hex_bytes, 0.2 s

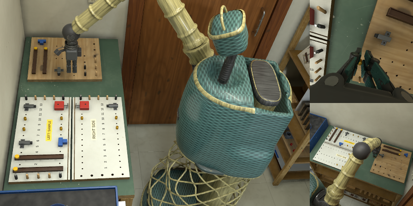R -247 1375 1500, -1 100 0, -15 0 99, 11. Base. Camera 1472, 10 72 69, 99 -14 0

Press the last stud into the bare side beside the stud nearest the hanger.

7D25B27E0800800800FFF800800800
